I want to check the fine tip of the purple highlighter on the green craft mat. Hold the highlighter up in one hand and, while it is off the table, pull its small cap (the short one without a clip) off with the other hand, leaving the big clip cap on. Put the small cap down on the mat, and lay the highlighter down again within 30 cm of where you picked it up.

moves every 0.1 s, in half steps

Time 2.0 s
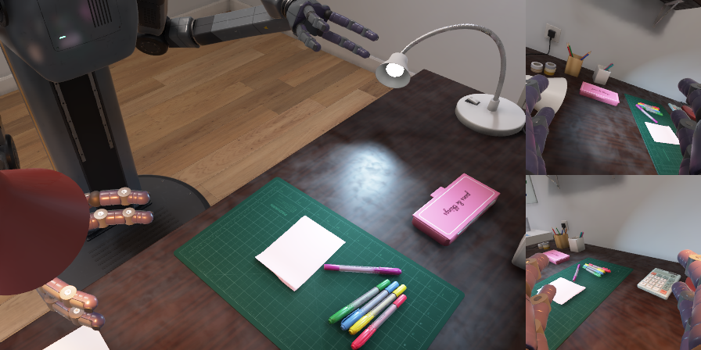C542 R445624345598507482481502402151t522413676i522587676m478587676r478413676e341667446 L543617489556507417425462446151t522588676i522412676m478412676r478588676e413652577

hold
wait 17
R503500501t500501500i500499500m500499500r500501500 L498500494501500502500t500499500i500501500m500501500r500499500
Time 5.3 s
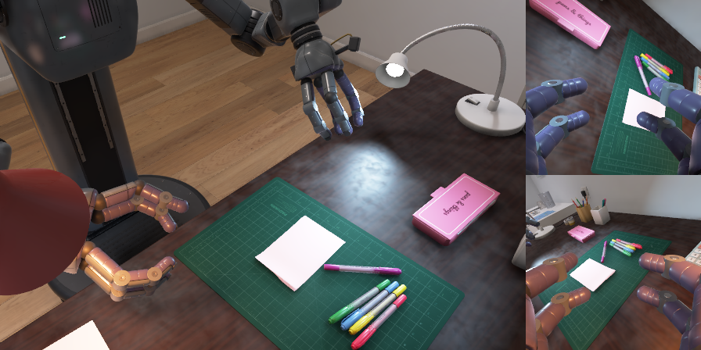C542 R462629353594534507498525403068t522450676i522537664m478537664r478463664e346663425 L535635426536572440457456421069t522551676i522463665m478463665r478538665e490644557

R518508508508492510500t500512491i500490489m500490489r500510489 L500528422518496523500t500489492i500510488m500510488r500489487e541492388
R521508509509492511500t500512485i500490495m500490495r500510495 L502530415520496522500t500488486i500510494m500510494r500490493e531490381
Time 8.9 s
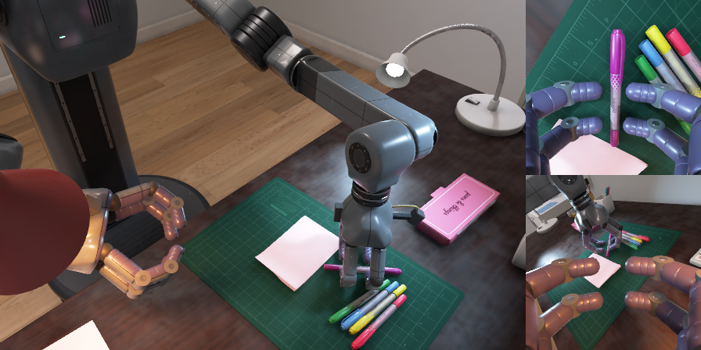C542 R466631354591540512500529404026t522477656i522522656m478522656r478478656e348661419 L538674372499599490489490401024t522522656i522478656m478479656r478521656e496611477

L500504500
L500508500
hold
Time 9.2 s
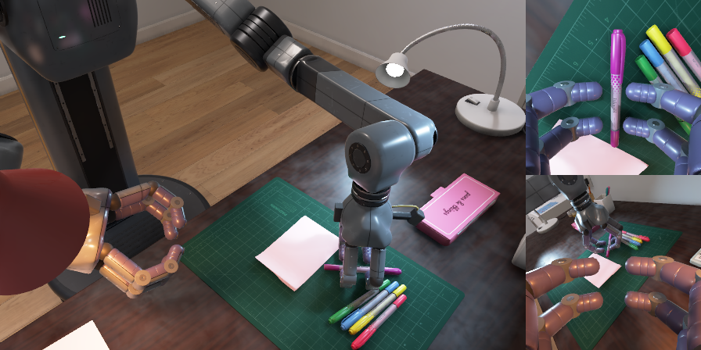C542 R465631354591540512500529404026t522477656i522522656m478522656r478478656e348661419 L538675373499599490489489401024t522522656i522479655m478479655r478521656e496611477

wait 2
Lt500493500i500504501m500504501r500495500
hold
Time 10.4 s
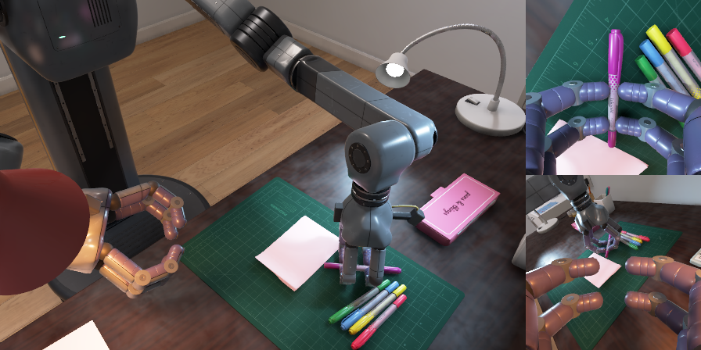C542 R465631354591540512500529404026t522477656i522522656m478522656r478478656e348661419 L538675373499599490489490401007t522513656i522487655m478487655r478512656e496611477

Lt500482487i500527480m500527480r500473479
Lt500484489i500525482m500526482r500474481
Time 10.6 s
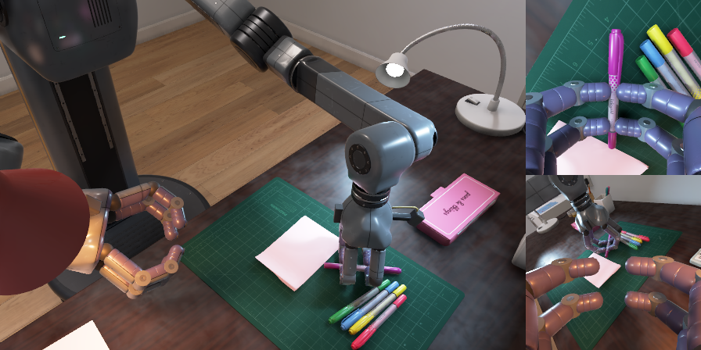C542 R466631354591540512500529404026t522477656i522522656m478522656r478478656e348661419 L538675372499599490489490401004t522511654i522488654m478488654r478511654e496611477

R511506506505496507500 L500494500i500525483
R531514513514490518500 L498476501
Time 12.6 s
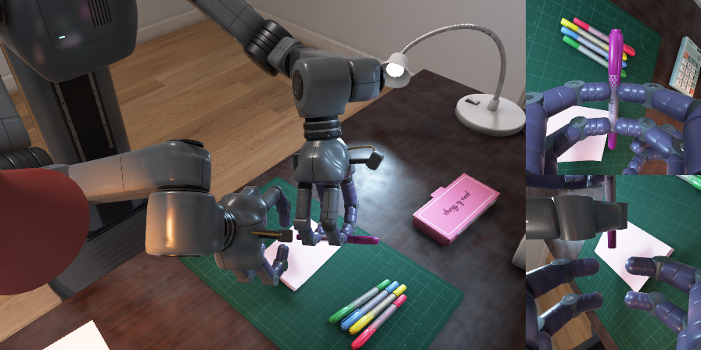C542 R502652375545571554492563423026t522477656i522522656m478522656r478478656e387637398 L523649368508583445455454424004t522511654i522488654m478488654r478511655e501629503

R542518513
R521514509 L500500500
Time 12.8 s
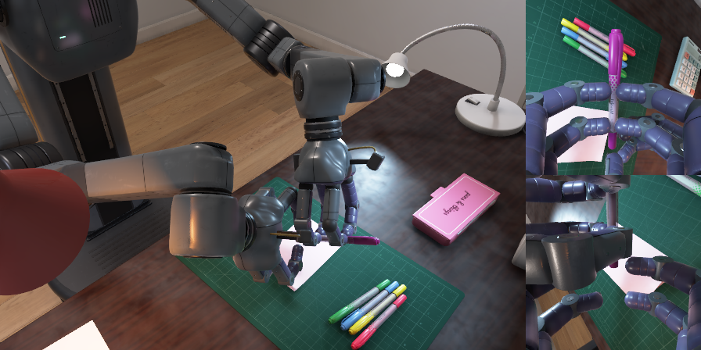C542 R507654376545571554492563423026t522477656i522522656m478522656r478478656e391636399 L523649368508583445455454424004t522511654i522488654m478488654r478511655e501629503

R506506504
hold
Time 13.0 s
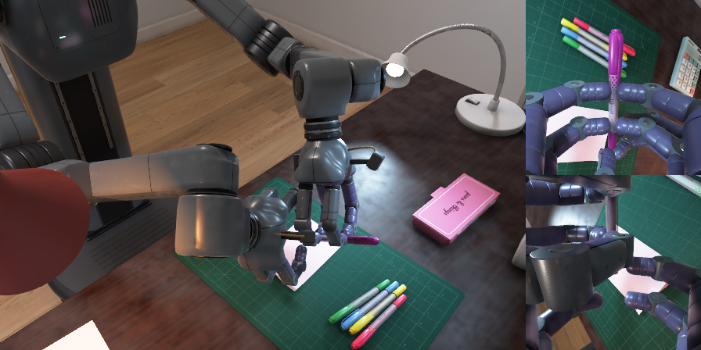C542 R508654377545571553492563423026t522477656i522522656m478522656r478478656e391636399 L523649368508583445455454424004t522511654i522488654m478488654r478511655e501629503

hold
hold
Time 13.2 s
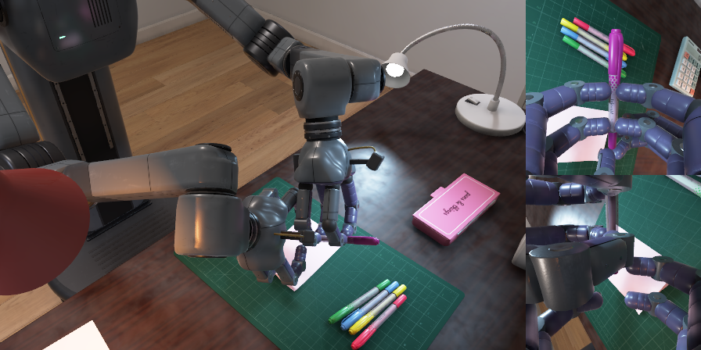C542 R508655377545572553492563422026t522477656i522522656m478522656r478478656e391636399 L523649368508583445455454424004t522511654i522488654m478488654r478511655e501629503

Rt500506500i500495500m500495500r500505500 Lt500485491i500525482
hold
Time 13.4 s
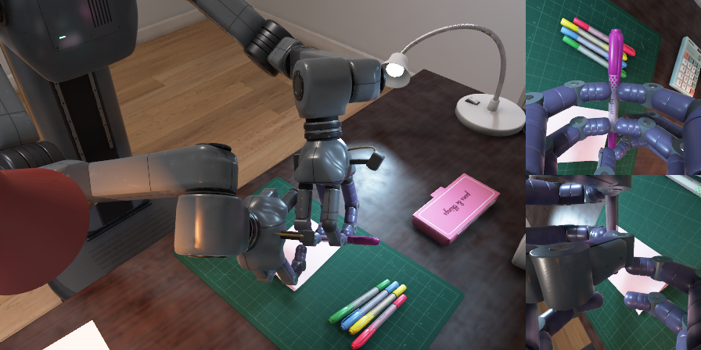C542 R508655377545572553492563422021t522480656i522520656m478520656r478480656e391636399 L523649368508583445455454424004t522511654i522488654m478488654r478511655e501629503

Ri500495500m500495500r500505500
Rt500503500i500495500m500495500r500505500
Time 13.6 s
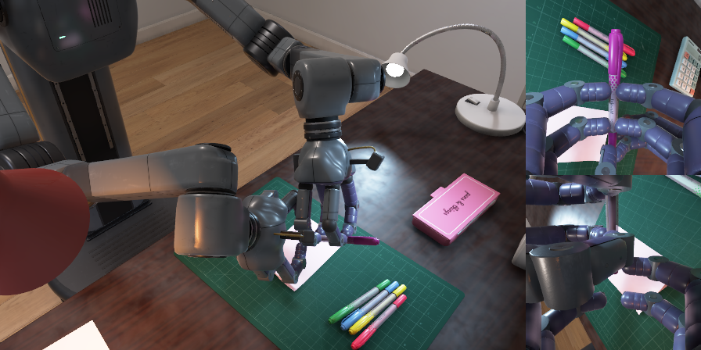C542 R508655377545572553492563422015t522483656i522517656m478517656r478483656e391636399 L523649368508583445455454424004t522511654i522488654m478488654r478511655e501629503

Rt500503500i500495500m500495500r500505500
Rt500503500i500495500m500495500r500505500
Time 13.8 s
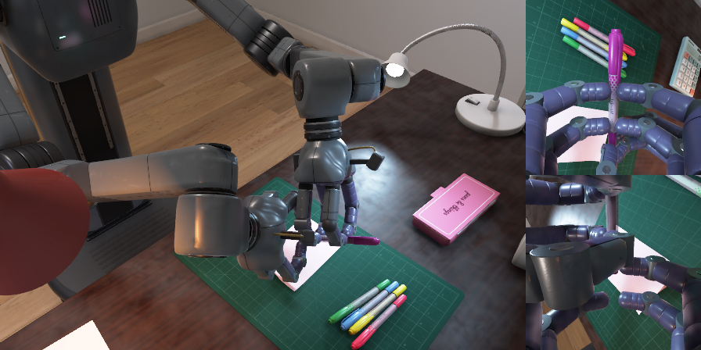C542 R508655377545572553492563422011t522485656i522514656m478514656r478486656e391636399 L523649368508583445455454424004t522511654i522488654m478488654r478511655e501629503

Rt500504500i500495500m500495500r500505500
Rt500504500i500500499m500495500r500505500
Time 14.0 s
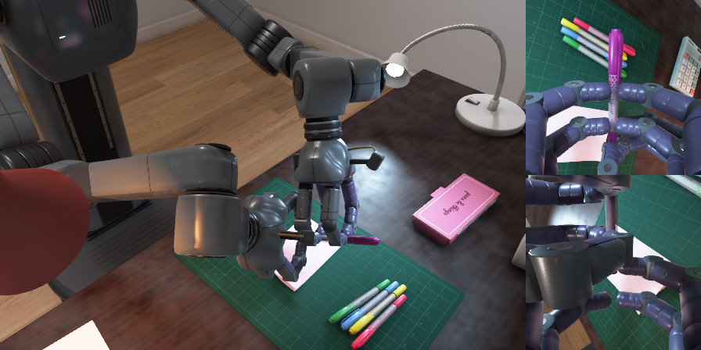C542 R508655377545572553492563422007t522486657i522513657m478511656r478489656e391636399 L523649368508583445455454424004t522511654i522488654m478488654r478511655e501629503

Rt500499499i500501499m500495500r500505500
Rm500495500r500505500
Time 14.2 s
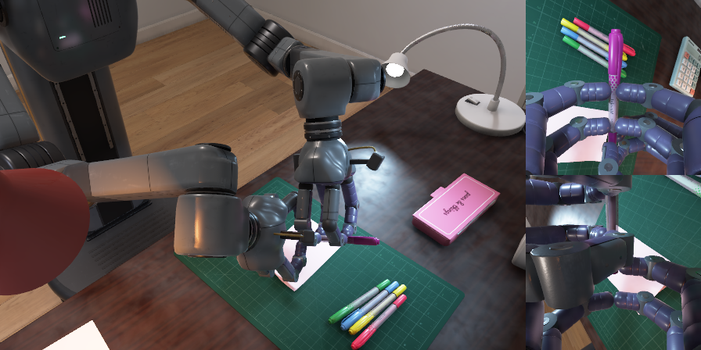C542 R508654377545571553492563422009t522486656i522514656m478509656r478491656e391636399 L523649368508583445455454424004t522511654i522488654m478488654r478511655e501629503

Rt500507495i500487494m500491494r500509494
Rt500515491i500477486m500481485r500518486
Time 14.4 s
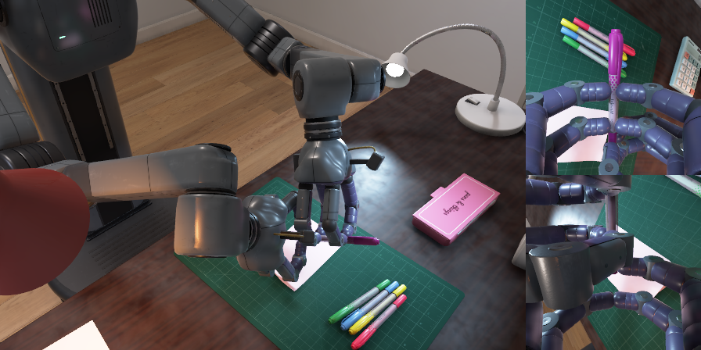C542 R508655377545572553492563422007t522487655i522513655m478508656r478492656e391636399 L523649368508583445455454424004t522511654i522488654m478488654r478511655e501629503

Rt500519487i500471479m500475478r500525478
Ri500473481m500476481r500524481
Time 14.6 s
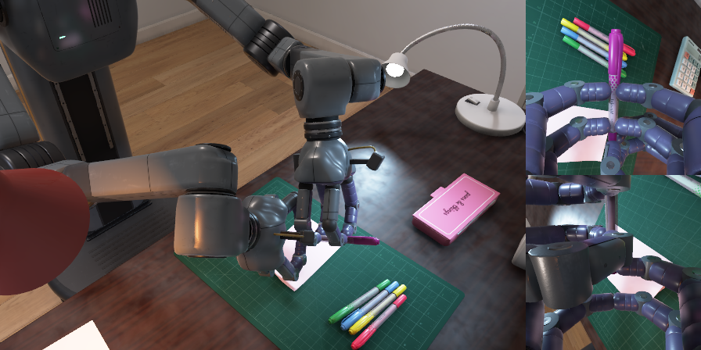C542 R508655377545571553492563422003t522489654i522511655m478507654r478494653e391636399 L523649368508583445455454424004t522511654i522488654m478488654r478511655e501629503

Rt500518489i500472481m500475482 L502498499
R496500502 L504498498
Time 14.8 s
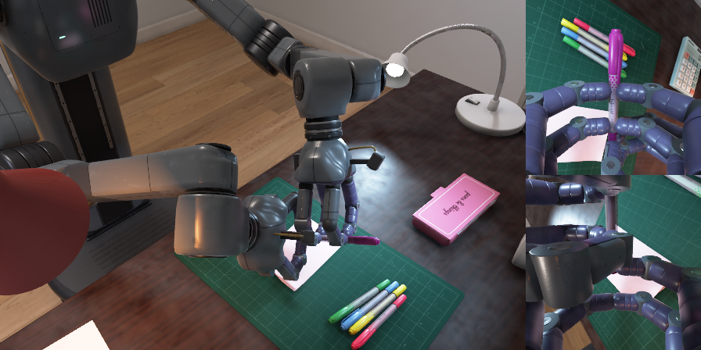C542 R508654377545571553492563422002t522490655i522511655m478507654r478493653e391636399 L523649368508583445455454424004t522511654i522488654m478488654r478511655e501629503

R493502503t500517488i500472480 L507498497
R490506506 L511496495
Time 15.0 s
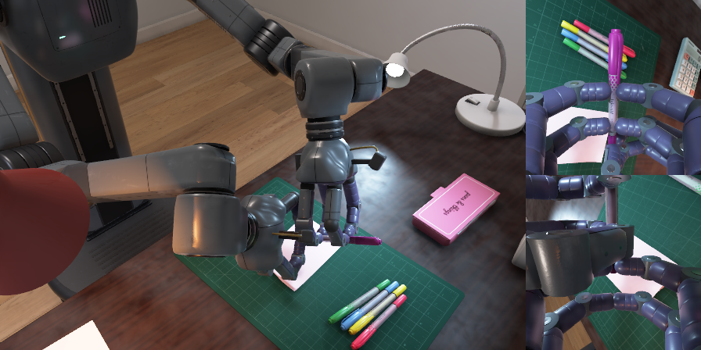C542 R507655377545572553492563422002t522490655i522511656m478506654r478493653e390636399 L524649367508583445455454424004t522511654i522488654m478488654r478511655e501628503

R487504505 L511494495
R485504506 L513494495
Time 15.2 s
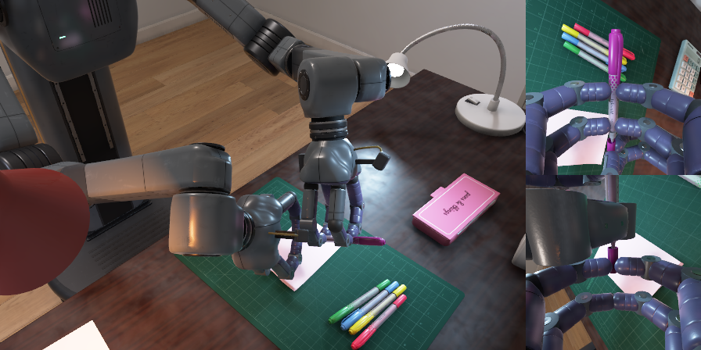C542 R506655377545572553492563422002t522490655i522511656m478506654r478493653e389638400 L525648367508583445455454424004t522511654i522488654m478488654r478511655e502628502

R485506506 L515494494
R485506506 L515494494
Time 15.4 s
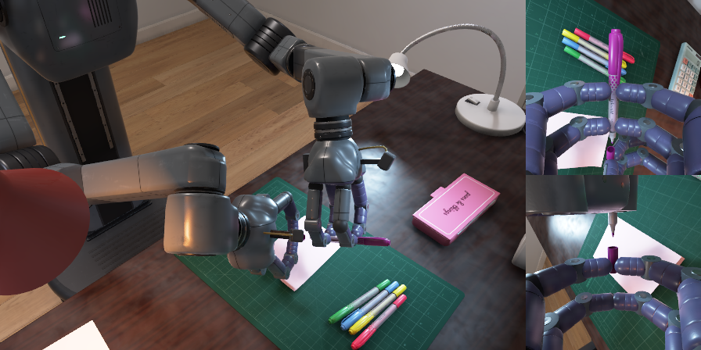C542 R504656378545572553492562422002t522490655i522511656m478506654r478493653e387639400 L527648366508583445455454424004t522511654i522488654m478488654r478511655e502627501

R489504505 L509496496
L504498500
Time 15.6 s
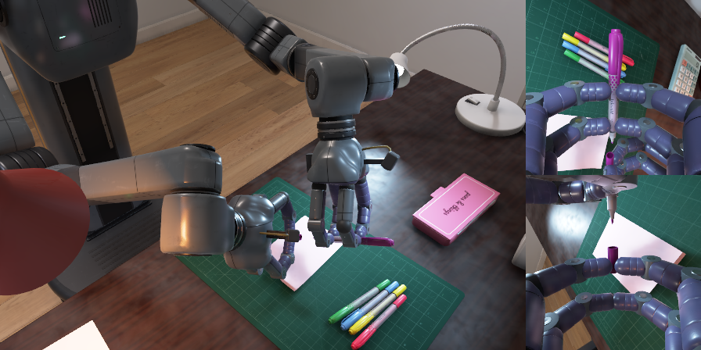C542 R503656379545572553492563422002t522490655i522511656m478506654r478493653e386640400 L528647366508583445455454424004t522511654i522488654m478488654r478511655e502626501

hold
hold
hold
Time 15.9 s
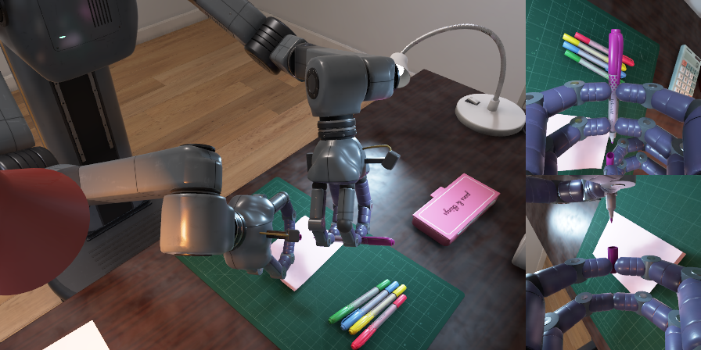C542 R503656379545572553492563422002t522490655i522511656m478506654r478493653e386640400 L528647366508583445455454424004t522511654i522488654m478488654r478511655e502626501

hold
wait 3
R483500490489502511500t500514490i500476483m500479486r500521486 L513500505502494504500t500489494i500522485m500522486r500477485
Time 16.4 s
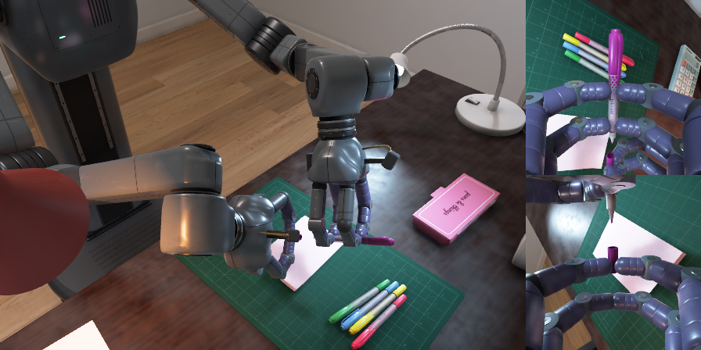C542 R503656379545572553492563422002t522490655i522511656m478506654r478493653e386640400 L528647366508583445455454424004t522511654i522488654m478488654r478511655e502626501

R468504479480504521500t500511493i500480487m500484490r500516490 L526502511501490508500t500492496i500517489m500517489r500482489
R465506473476504525500t500507495i500485491m500489493r500511494 L529504514503488512500t500495499i500513493m500512493r500487493
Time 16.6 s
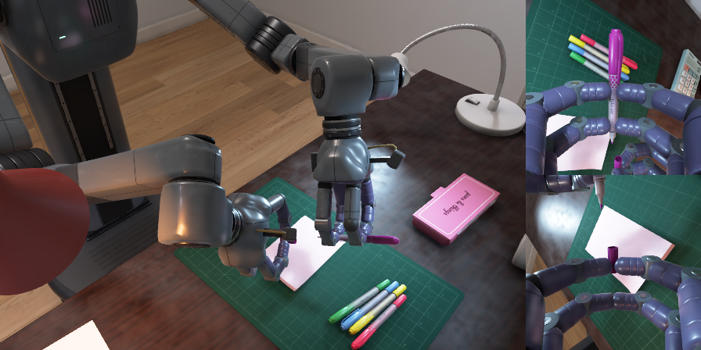C542 R499657376540578547486556418002t522490655i522511656m478506654r478493654e385639399 L531648367508584446459453422004t522511654i522488654m478488654r478511655e503626501

R472508473474504526500t500506496i500487493m500491495r500509495 L526508515505486511500t500497499i500510494m500510494r500489494
R475512471474504526500t500505497i500489494m500493496r500507497 L520512518505484511500t500498499i500508495m500508495r500491495
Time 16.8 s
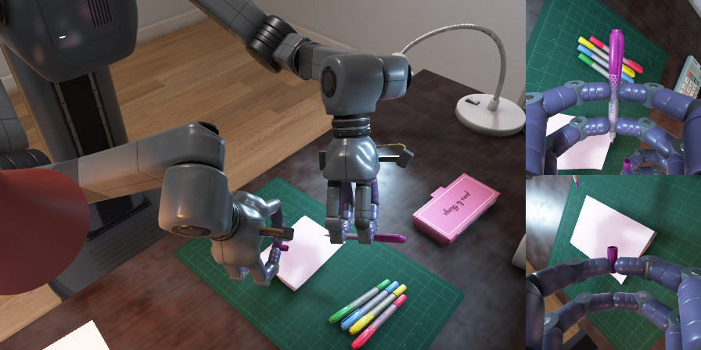C542 R496658373533586538480546414003t522489655i522511656m478507654r478493654e385638397 L534649369507585448466453419005t522512656i522488655m478488655r478511655e503625501

R479514470474504526500t500505497i500491494m500494496r500506497 L516516519505484511500t500498499i500507495m500507496r500492495
R482518471474506526500t500504497i500492495m500494497r500505497 L515518515504484509500t500498499i500506496m500506497r500493496
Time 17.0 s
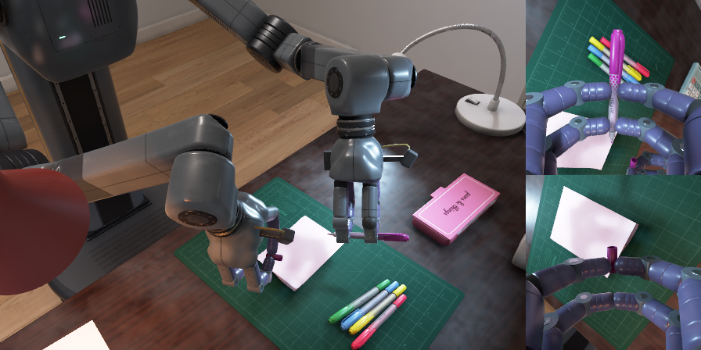C542 R494660370527591532476538411003t522489656i522511656m478507655r478493654e385636395 L535650370506586449471453417005t522513656i522488655m478488655r478511655e503625501

R485522474474506526500t500504498i500493496m500495498r500504498 L513520516504484509500t500499500i500505497r500494497
R488528477473504524500 L511524515505484511500i500504497m500505497
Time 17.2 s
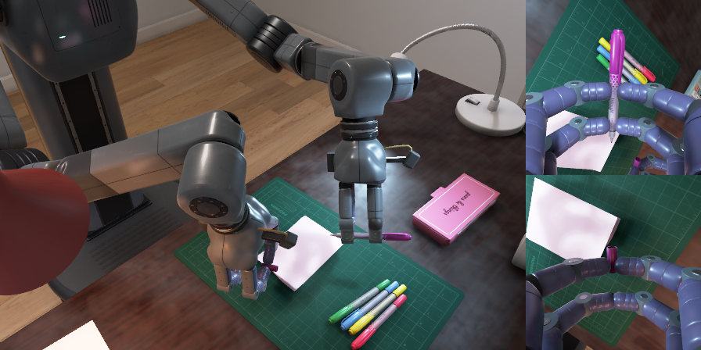C542 R491663366516597520470524408004t522488656i522511656m478507655r478493654e386634394 L537653373506587451480453414005t522513656i522488655m478488655r478512655e503626502

R491532478473504524500t500504498r500504498 L508524514505484511500r500495497
R493538483476504521500i500494497m500496498 L505526513505484511500i500503498m500504498
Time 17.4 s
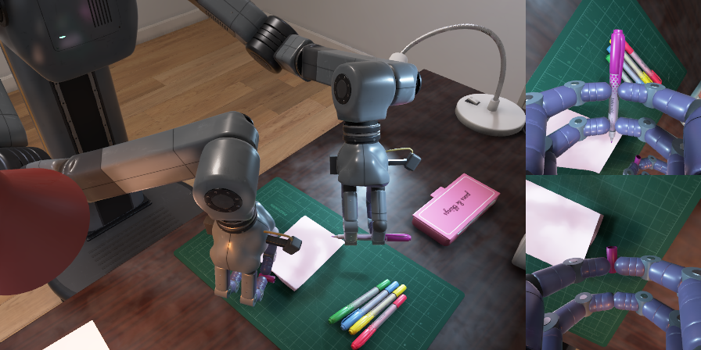C542 R490666363507599510467511406004t522488656i522511656m478507655r478493655e388632393 L538655374505588453487454412006t522513656i522488655m478488655r478512655e503626502

R495540489480504515500t500504498 L505526513504484509500
R498536494489502509500r500504498 L503528507504484509500e490512497
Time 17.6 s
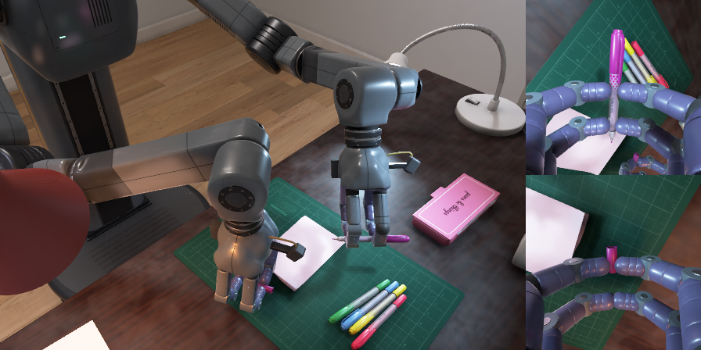C542 R489671361501600502465502406004t522488656i522511656m478508655r478493655e389632394 L539659376504589455495455411006t522513656i522488655m478488655r478512655e502627503

R499528498 L502526504504486509500
R498516501 L501516502502492506500
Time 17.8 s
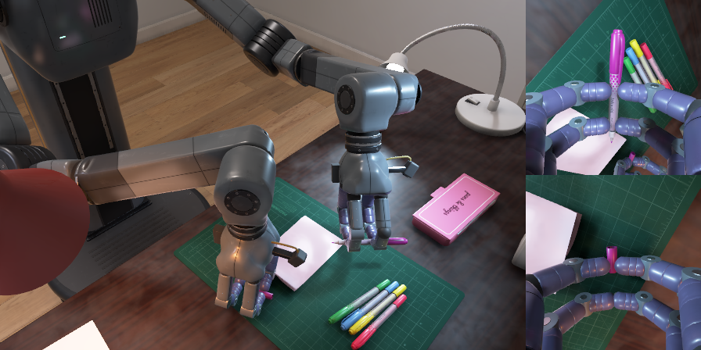C542 R489674361500600500465500406004t522488656i522511656m478508655r478493655e389632394 L539662376503590456501456410006t522513656i522488655m478488655r478512655e501628502

R498506501r500503498 Lr500496498
hold
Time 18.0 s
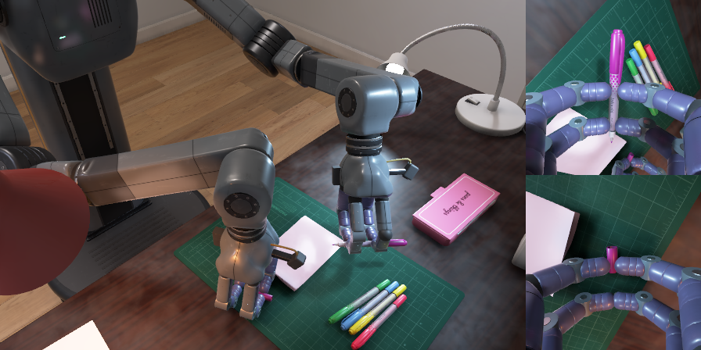C542 R489675361500600500465500406004t522488656i522511656m478508655r478492655e389633394 L539662376503590456503456410006t522513656i522488655m478488655r478512655e501628502

L500500500
Rt500503499i500496498m500497499r500503499
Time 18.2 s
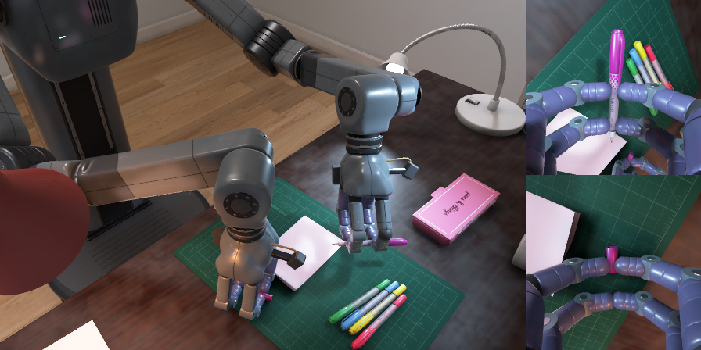C542 R489675361500600500465500406004t522488656i522511656m478507655r478492655e389633394 L539662376503590456503456410006t522513656i522488655m478488655r478512655e501628502

Rt500501499i500498499m500499499r500501499
Rt500499500i500501500m500501500r500499500
Rt500498500i500502500m500502500r500498500
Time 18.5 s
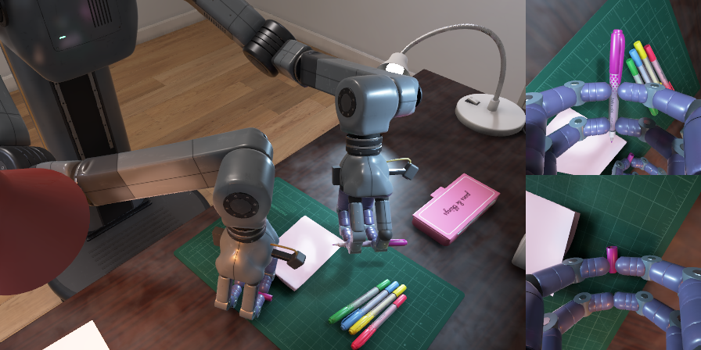C542 R489675361500600500465500406005t522488656i522512656m478508655r478492655e389633394 L539662376503590456503456410006t522513656i522488655m478488655r478512655e501628502

Rt500497500i500503500m500503500r500497500
Rt500496500i500504500m500504500r500496500
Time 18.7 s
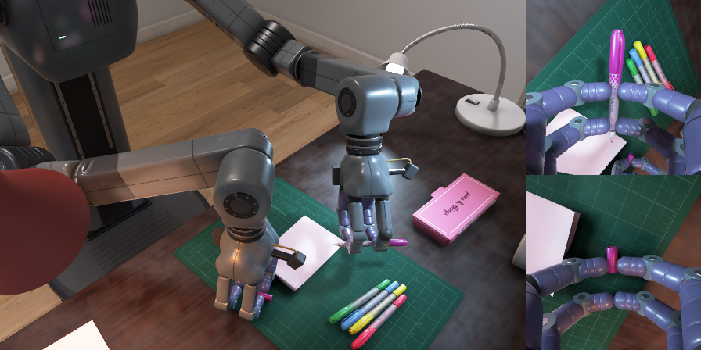C542 R489675361500600500465500406008t522486656i522513656m478510655r478490655e389633394 L539662376503590456503456410006t522513656i522488655m478488655r478512655e501628502

Rt500491500i500509500m500512500r500489500
Rt500494500i500507500r500490501
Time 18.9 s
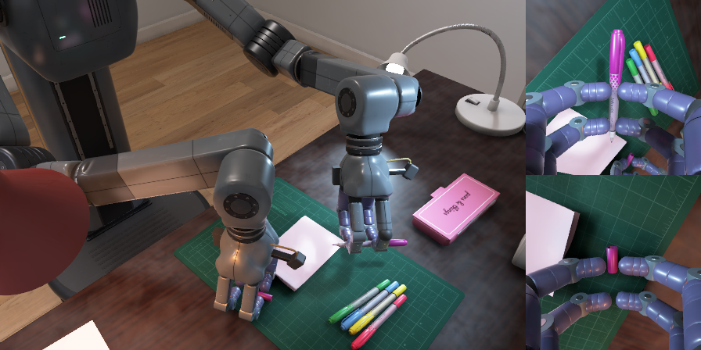C542 R489675361500600500465500406015t522482656i522517656m478513655r478486655e389633394 L539662376503590456503456410006t522513656i522488655m478488655r478512655e501628502

hold
hold
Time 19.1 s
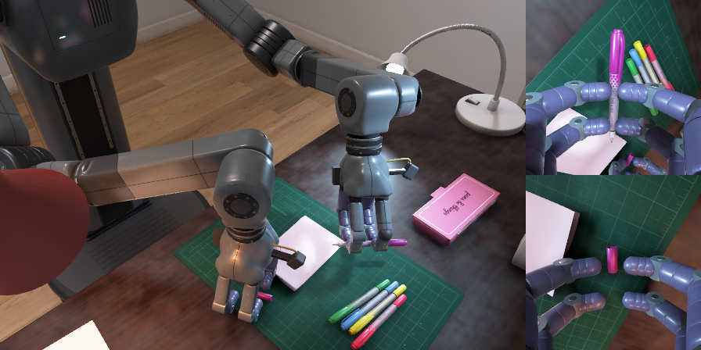C542 R489675361500600500465500406023t522479656i522521656m478520655r478480656e389633394 L539662376503590456503456410006t522513656i522488655m478488655r478512655e501628502

hold
Rr500499500
R500496500 L500502500503500501500
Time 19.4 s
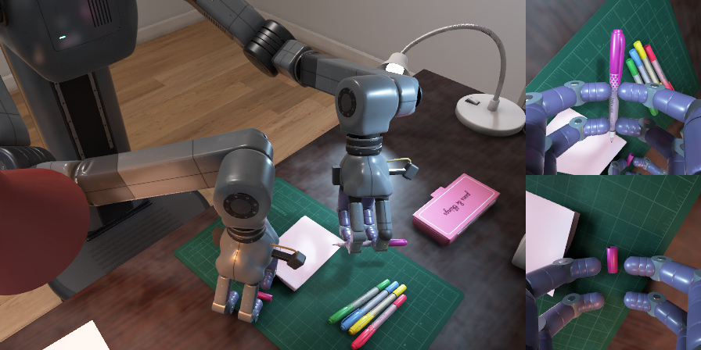C542 R489675361500600500465500406024t522478656i522521656m478521656r478479656e389633394 L539662376503590456503456410006t522513656i522488655m478488655r478512655e501628502

R496476502499502498500 L500512500513500501500
R493454503498500494500 L499524498525500503500
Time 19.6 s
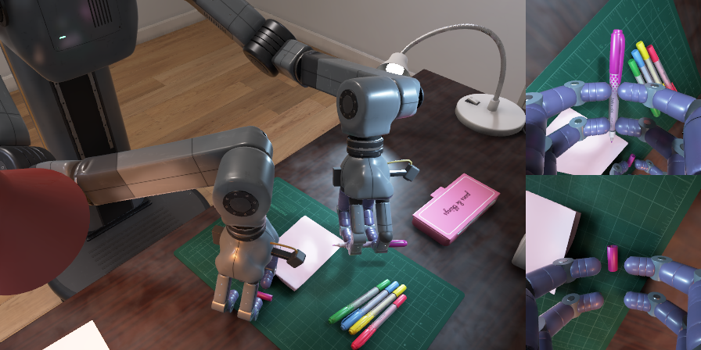C542 R489674361500600500465500406024t522478656i522521656m478521656r478479656e389633394 L540663376503591458503458409006t522513656i522488655m478488655r478512655e501627500

R480442504497500486500 L498528496531500502500t500498499i500502499m500503499
R470440506495500476500e438524486 L500530496533500502500
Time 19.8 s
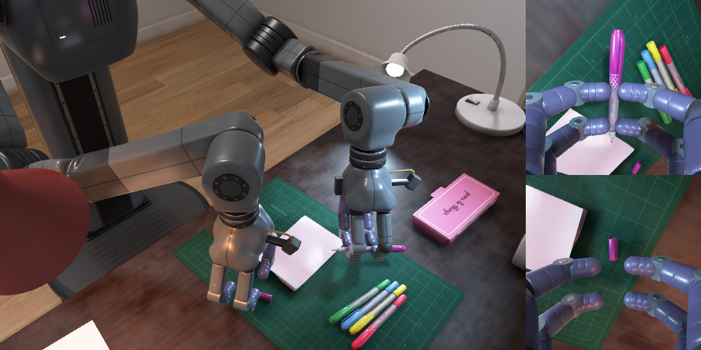C542 R487666361506600498464501407024t522478656i522521656m478521656r478479656e385634393 L540667376502596471503471404006t522513656i522488655m478488655r478512655e501622493

R459444510492500471500 L498528496531500502500
R451450513492500471500 L498526496527500502500t500498498
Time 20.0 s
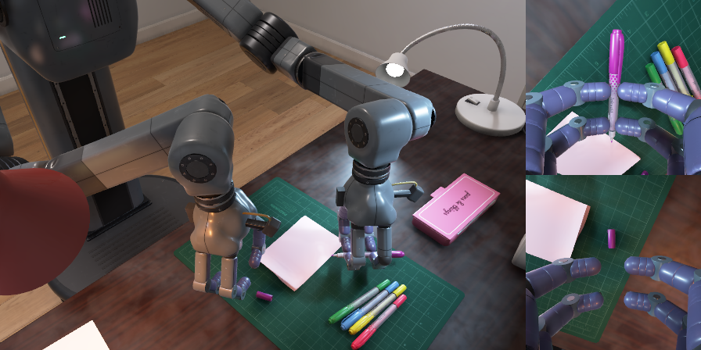C542 R483660362517598495465501406024t522478656i522521656m478521656r478479656e376638392 L539671376500599483503483402006t522513656i522488655m478487655r478512655e500617486

R446458516492500471500 L500522500515500500500
R443462515492500471500 L500518500m500504498
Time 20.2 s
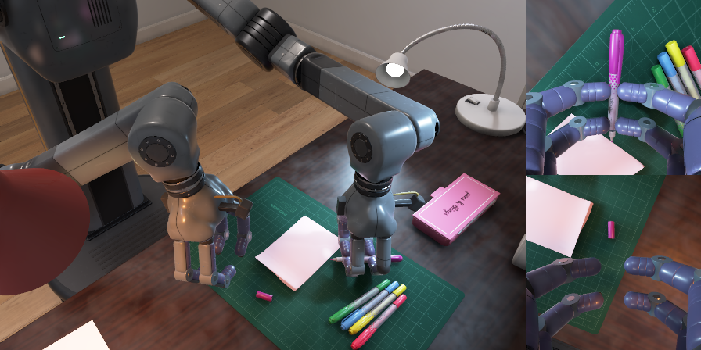C542 R478655364528596492465502406024t522478656i522521656m478521656r478479656e366642393 L539673376500599490503490401006t522513655i522488655m478487655r478512655e498613481

R443462515493500473500 L501510502
R448462515494500474500
